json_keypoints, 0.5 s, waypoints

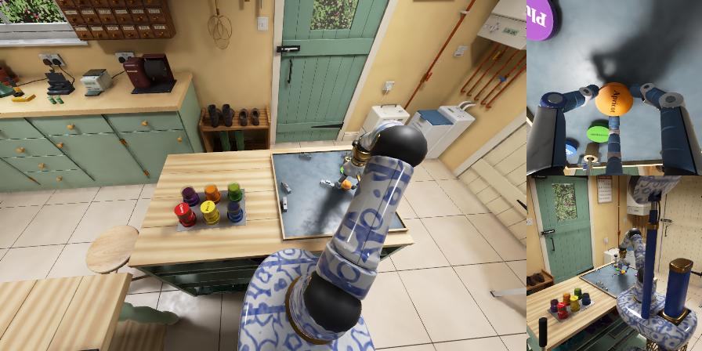R 519 -286 46, 0 -1 -100, 60 80 0, 50, tips 0 -33 146, 29 16 146, -29 17 146. Base. Head -4 50. Camera 17 145 742, 64 -5 -77, -8 -100 0
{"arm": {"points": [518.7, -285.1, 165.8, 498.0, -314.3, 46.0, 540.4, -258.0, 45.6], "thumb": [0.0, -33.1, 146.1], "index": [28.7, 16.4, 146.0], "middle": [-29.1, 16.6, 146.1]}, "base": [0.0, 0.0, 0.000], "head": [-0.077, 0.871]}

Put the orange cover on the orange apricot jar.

{"arm": {"points": [516.9, -188.1, 219.3, 504.0, -213.7, 99.5, 530.9, -165.2, 99.1], "thumb": [0.0, -23.6, 143.3], "index": [16.0, 9.4, 142.1], "middle": [-16.2, 9.5, 142.1]}}
